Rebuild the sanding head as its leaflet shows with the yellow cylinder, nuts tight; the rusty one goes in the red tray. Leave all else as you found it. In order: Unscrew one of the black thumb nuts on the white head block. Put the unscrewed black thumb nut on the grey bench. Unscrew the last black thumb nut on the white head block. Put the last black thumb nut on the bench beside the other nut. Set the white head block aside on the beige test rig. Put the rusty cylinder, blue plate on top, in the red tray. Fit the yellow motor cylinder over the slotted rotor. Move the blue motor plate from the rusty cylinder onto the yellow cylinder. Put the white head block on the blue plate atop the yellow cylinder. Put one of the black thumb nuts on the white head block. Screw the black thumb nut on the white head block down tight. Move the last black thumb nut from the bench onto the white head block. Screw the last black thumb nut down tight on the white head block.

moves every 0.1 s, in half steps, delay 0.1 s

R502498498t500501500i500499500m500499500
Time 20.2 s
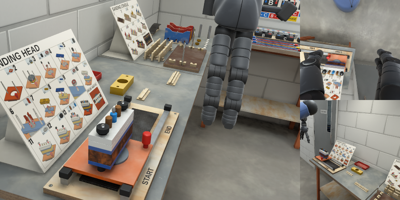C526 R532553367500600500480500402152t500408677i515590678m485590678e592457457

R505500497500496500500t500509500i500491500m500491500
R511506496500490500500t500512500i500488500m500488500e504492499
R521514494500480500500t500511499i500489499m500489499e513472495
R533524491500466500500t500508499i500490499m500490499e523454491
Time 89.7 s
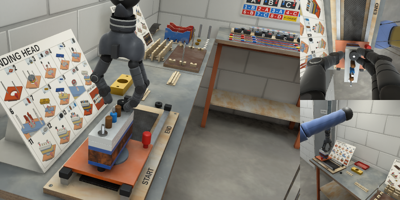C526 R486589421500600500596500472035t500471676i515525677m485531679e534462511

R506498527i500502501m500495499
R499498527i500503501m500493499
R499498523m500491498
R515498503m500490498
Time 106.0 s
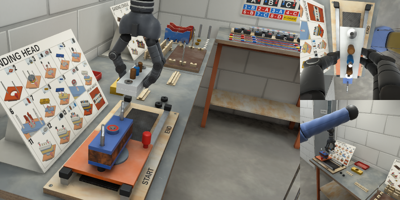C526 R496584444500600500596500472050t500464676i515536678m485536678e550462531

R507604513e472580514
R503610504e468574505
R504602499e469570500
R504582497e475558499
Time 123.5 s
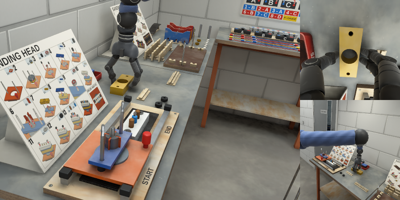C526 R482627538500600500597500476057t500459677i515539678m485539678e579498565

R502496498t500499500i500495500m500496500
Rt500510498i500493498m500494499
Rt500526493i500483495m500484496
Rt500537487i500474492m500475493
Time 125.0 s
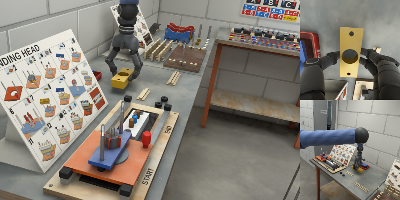C526 R482614538500600500597500476049t500464676i515535678m485535678e582492566

R500370492e509450492
R500376482t500533488i500474492e506454491
R501390467e497456486
R501412449e489446478
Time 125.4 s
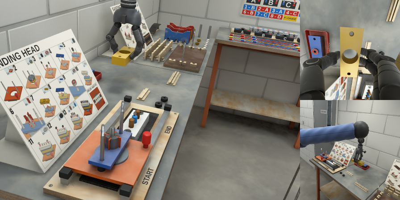C526 R482589536499600500597501476049t500464676i515535678m485536678e585481565

R502430430t500532489m500475493e484440471
R501446410500502498500e476432462
R504462391e469442460
R505478376e459462462
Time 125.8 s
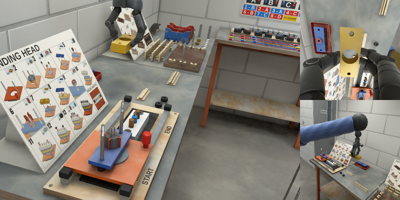C526 R482577521500600500597500475049t500464676i515535678m485536678e581467557

R505490370e454482465
R503492369e447488464
R505494368498502500500e444490459
R505494368e444490457
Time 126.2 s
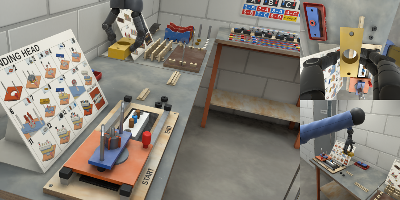C526 R483575494500600501597500474049t500464676i515535678m485536678e571463549

R505496368e441494451
R505494368e438494448
R505494368e437494444
R505494366e436494440
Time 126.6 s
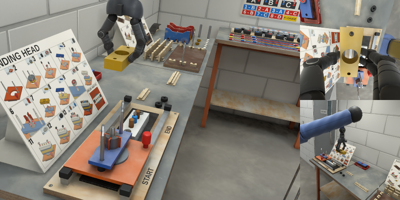C526 R483575468500600501596501474049t500464676i515535678m485536678e558460537

R505496366498502498500e435496434
R503494369e436496428
R503494371e437498423
R505494370e438500421
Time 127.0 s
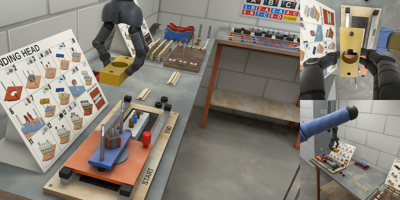C526 R483576440500600500596500473049t500464676i515535678m485536678e544458521

R505494370e440500417
R504494381500502500500e447500421
R504494395e455504430
R503498420e466506446
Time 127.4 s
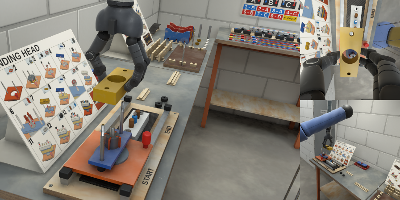C526 R484576415500600501596500472049t500464676i515535678m485536678e532457504

R502502442e476508464
R503510465e483512479
R502514481e488516492
R503510493e492514502
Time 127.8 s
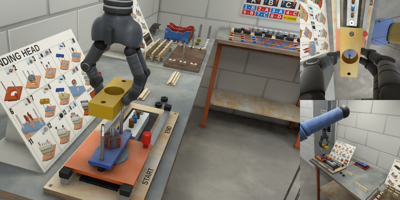C526 R484578404500600501596500472049t500464676i515535678m485536678e528459497

R502504498e497508505
Re498504502
hold
hold
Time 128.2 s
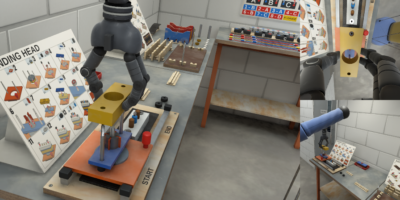C526 R484580404500600500596500472049t500464676i515535678m485536678e528459497

hold
R504500497498500500500
R504504497498502500500
R504508497
R502512498
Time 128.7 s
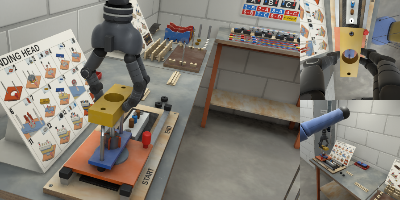C526 R484581404500600499596500471049t500464676i515535678m485536678e527461498

R502520498
R502528498
R504544497e485530499
R504554497e483534497
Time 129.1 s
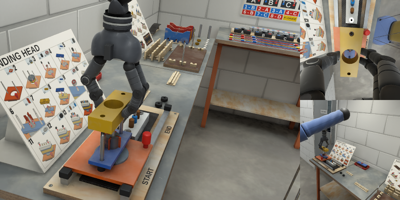C526 R484587404500600499596500471049t500464676i515535678m485536678e525465498

R502548498e485532499
R502534498e490526500
R502524498
R502522498
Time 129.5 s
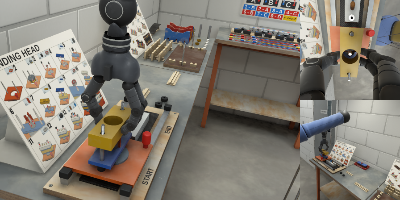C526 R484597404500600499596499471049t500464676i515535678m485536678e523471497

R502528498
R501532496
R502526498500500502500
R502518498
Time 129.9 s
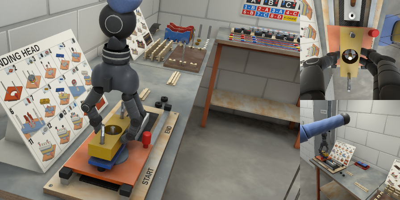C526 R484604404500600499596500471049t500464676i515535678m485536678e521476497

hold
hold
hold
hold
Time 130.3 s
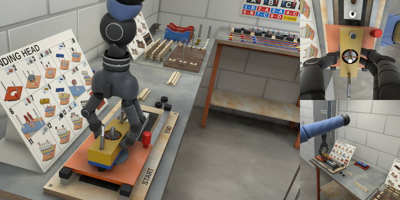C526 R484606404499600499596500471052t500462676i515537678m485537678e520476497

R502500498t500516496i500487497m500487497
Rt500499500i500499500m500499500
Rt500499500i500501500m500501500
Rt500498500i500502500m500503500
Rt500497500i500503500m500503500
Rt500494500i500507500m500506500
Rt500494500
Ri500504500
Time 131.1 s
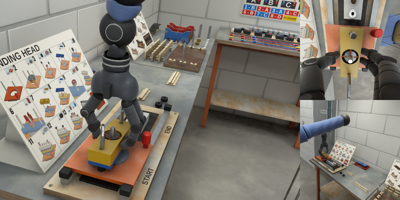C526 R484607404500600499596500471062t500457676i515542678m485541678e520477497

hold
hold
R502490498
R502476498
R502448498e513468505
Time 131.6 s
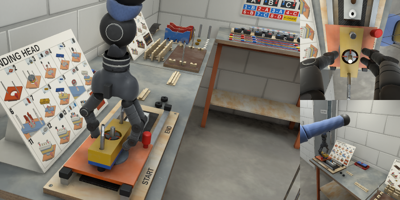C526 R484605404499600499596500471066t500455676i515544678m485544678e521476497

R504416497e522450506
R504396499e528440506
R502396500e530442508
R501418512e528458515
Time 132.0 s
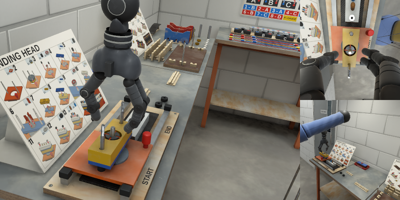C526 R485588404499600499596501471067t500455676i515544678m485544678e526463498

R500446531e528474527
R503472561e533488550
R503490591e542500573
R504496614e551506587
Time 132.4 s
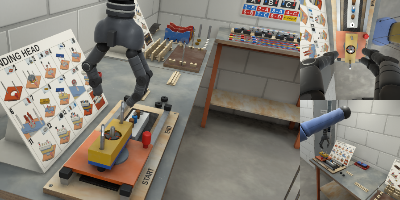C526 R485579413499600499596501471067t500455676i515544678m485544678e534459509

R506498625e558510592
R504496628e564508591
R504496628e567508586
R504498628e566514580
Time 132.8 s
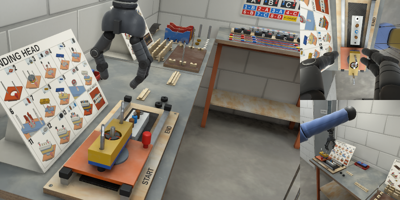C526 R485579440499600499596500471067t500455676i515544678m485544678e548460528

R504498628e567516578
R504498628e568516572
R504498628e569516567
R502496628e566518562
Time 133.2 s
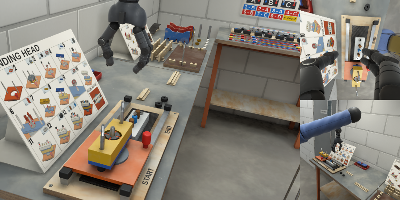C526 R486579467500600498596500471067t500455676i515544678m485544678e563463544

R500496629e565518556
R494498626e555516546
R481498625e542516534
R460496621e520512518
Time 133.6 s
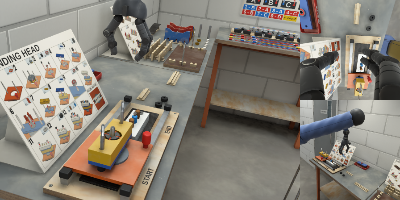C526 R485579495500600498596500471067t500455676i515544678m485544678e575466554

R442496612
R425496600
R408496589
R395498575504500501500e432506457
